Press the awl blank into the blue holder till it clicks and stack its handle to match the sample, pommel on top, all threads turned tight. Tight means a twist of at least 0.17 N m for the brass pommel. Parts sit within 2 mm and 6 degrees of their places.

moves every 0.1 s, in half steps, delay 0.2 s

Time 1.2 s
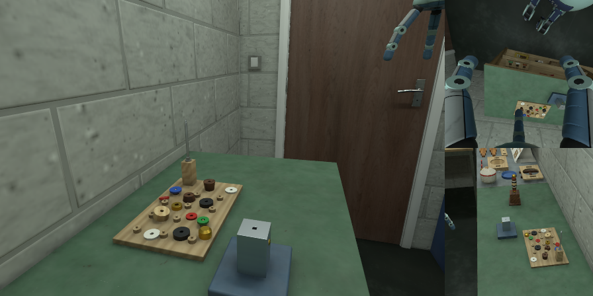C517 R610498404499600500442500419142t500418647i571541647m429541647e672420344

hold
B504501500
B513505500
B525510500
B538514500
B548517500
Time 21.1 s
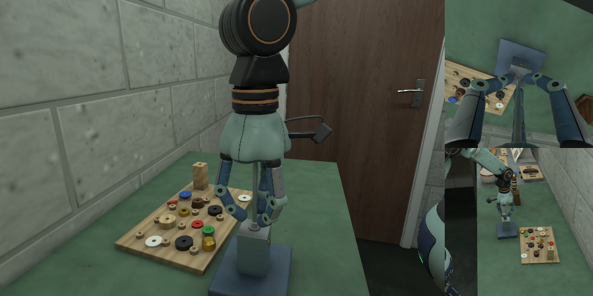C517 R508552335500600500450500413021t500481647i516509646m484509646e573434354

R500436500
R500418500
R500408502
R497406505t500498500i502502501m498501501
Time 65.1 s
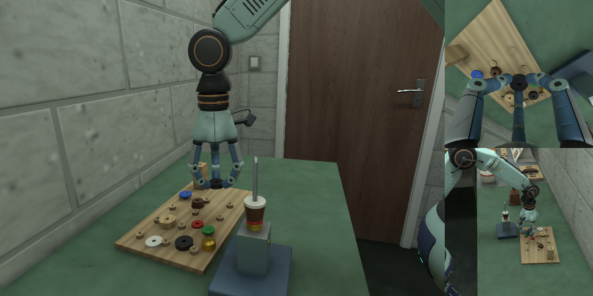C517 R494553374500600500505500400028t500479646i519511646m480511646e566439368

R519418443
R519422441
R520424437
R522432429
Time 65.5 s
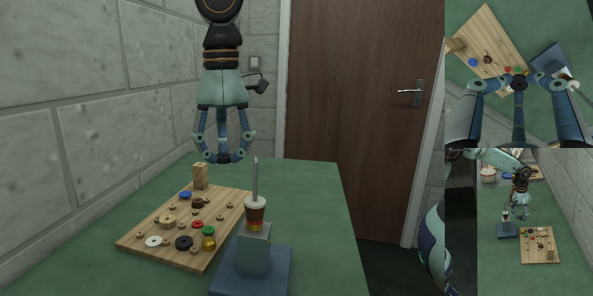C517 R498535362500600500505500400028t500479646i519511646m480511646e577432363

R524444422
R523464425
R522480431
R518494445
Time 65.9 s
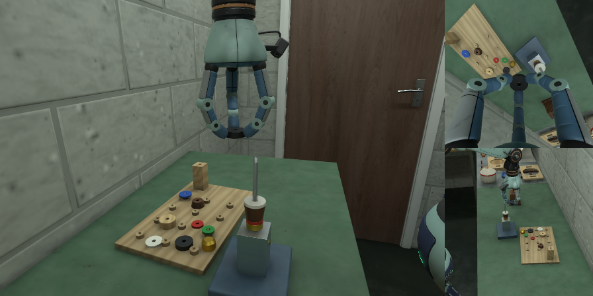C517 R503521345500600500505500400028t500479646i519511646m480511646e585428359

R515500458
R507502479
R501500494500500500500
Rm512495495
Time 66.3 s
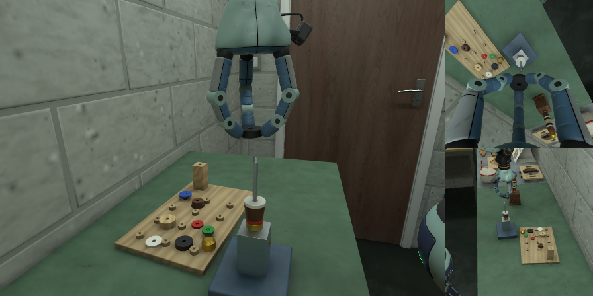C517 R507520334500600500505500400028t500479646i519511646m480511646e586427357

hold
R500504500
R503520503
R506534508
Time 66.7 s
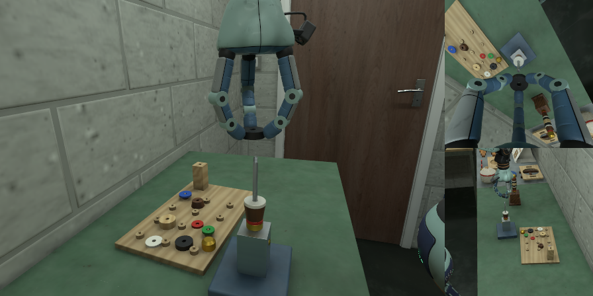C517 R507520334500600500505500400028t500479646i519511646m481511646e586427357

R507532506
R501522502
R500518500
R500522500
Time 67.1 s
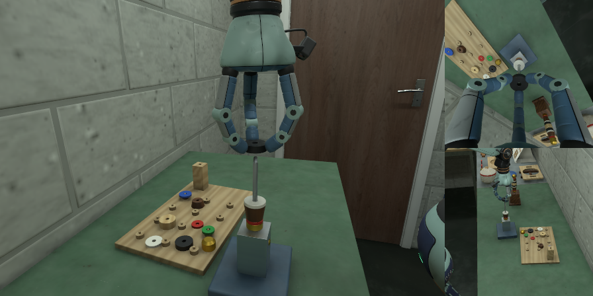C517 R508526335500600500505500400028t500479646i519511646m481511646e585428357

R500532500
R500542500
R500550500
R500556500
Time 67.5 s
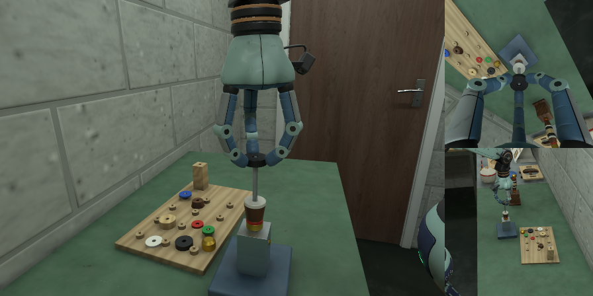C517 R508532335500600500505500400028t500479646i519511646m481511646e582429356

R500546500
R500534500t500506498i492495497m508495497
R500516500t500502499i497498499m503498499
R500504500t500499500i501501500m499501500
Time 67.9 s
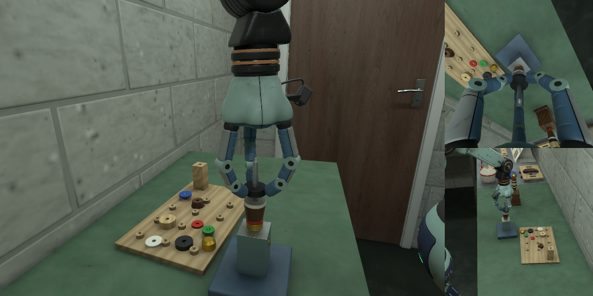C517 R508543335500600500505500400028t500479646i519511646m481511646e577431355

R500500500t500497500i503502500m497502500
Rt500496500i504502500m496503500
Rm497502500
Rt500497500i502501500
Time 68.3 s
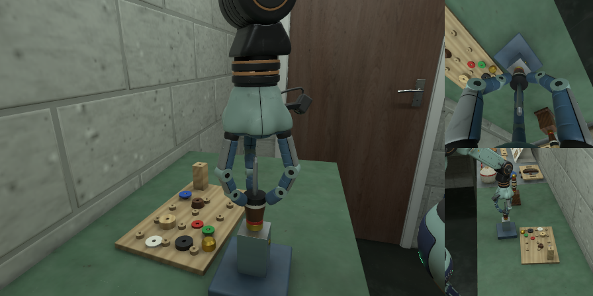C517 R508544335500600500505500400033t500476646i521512647m479512646e577431355

Ri501501500
hold
Rt500499500
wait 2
R500478500
R500454500
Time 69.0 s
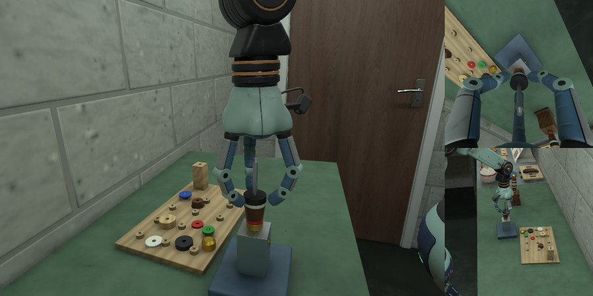C517 R508544335500600500505500400040t500472647i524514647m476514646e577431355

R500434500
R500422502
R487424511
R471438524500504498500t500499500i501501500m499500500
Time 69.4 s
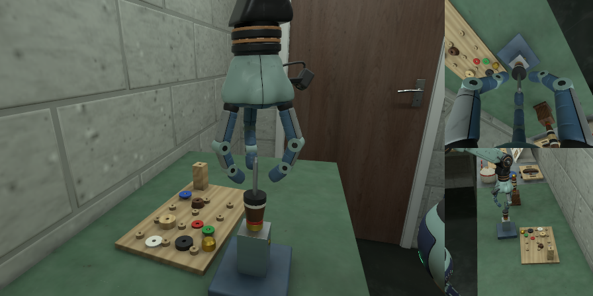C517 R508530336500600500505500400040t500472647i524514647m476514646e583428356

R448470540500510498500
R432502555500514500500
R427532560500516500500
R432552557500520500500
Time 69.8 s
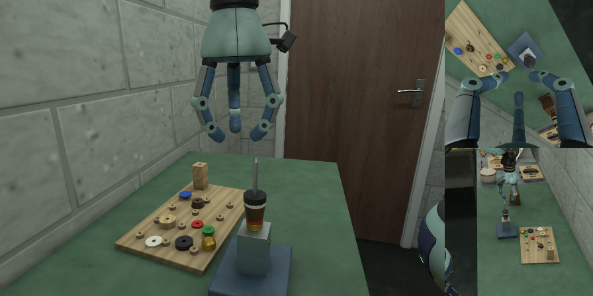C517 R498523344500600500498500400041t500471647i525515647m475514646e578431358

R435566553502522500500
R438572550501522502500
R442576547501524502500
R444578548501524502500
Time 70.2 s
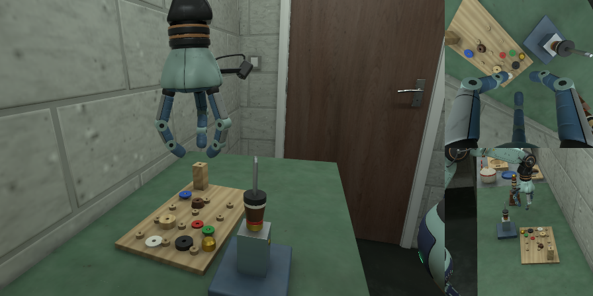C517 R483536356501600500483500401042t500471647i525515647m475514646e563440361

R445582546501522502500
R448584540500520502500
R461580531500516502500
R471574524501512502500
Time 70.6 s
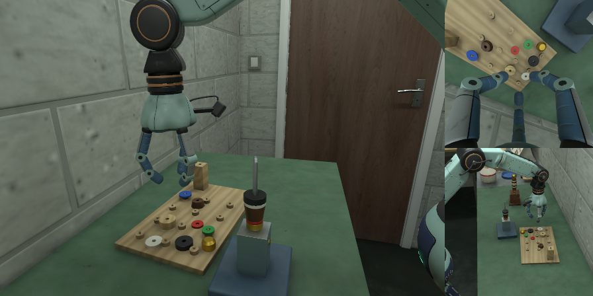C517 R471553365501600499466500406042t500471647i525515647m475514646e550454365

R484562514
R492546506502504500500
R498524501
R500508500500500502500
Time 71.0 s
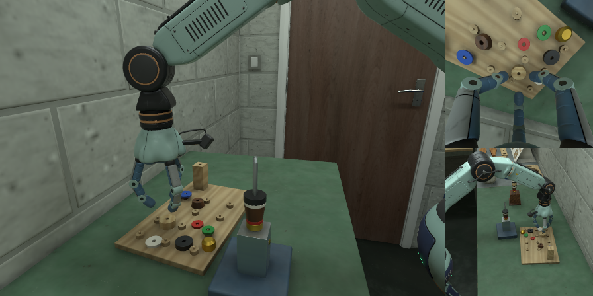C517 R467567369501600500461500408042t500471647i525515647m475514646e544462366

hold
hold
R500514498
R503526497
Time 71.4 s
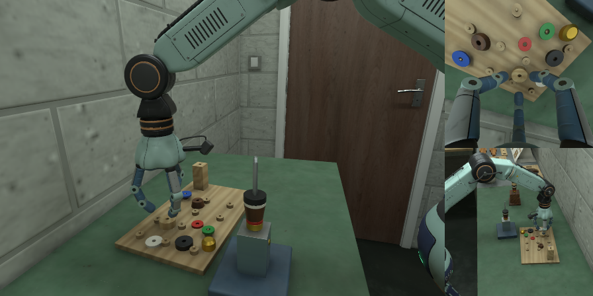C517 R467568369500600500461500408042t500471647i525515647m475514646e544463366

R503530497
R500528498
R500522500
R500514502
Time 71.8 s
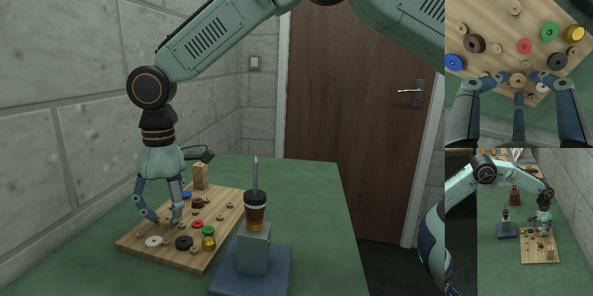C517 R468574368500600500461500408042t500471647i525515647m475514646e542465366

R500506500
R500502500
hold
Rt500505500i496497500m504498500
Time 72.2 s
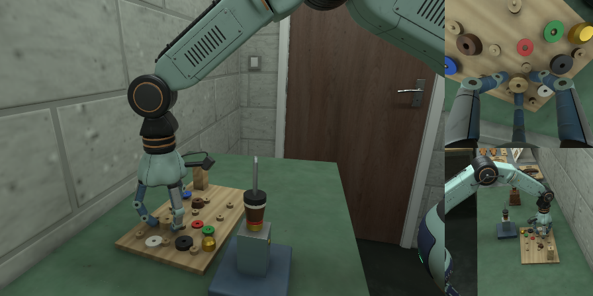C517 R468576369500600500461500408042t500471647i525515647m475514646e541466366

hold
Rt500505500i495497500m504498500
Rt500505500i495497500m504498500
Rt500505500i495497500m504498500
Rt500502499i497498499m503498499
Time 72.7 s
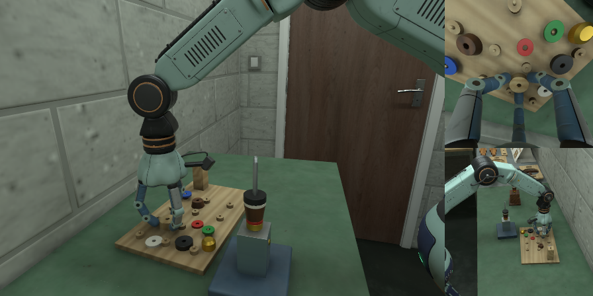C517 R468576369500600500461500408031t500477647i521512647m479512647e541466366

Rt500505497i493496496m507496496
Rt500508496i489494494m511494494
Ri488494494m511494495
Ri489494495
hold
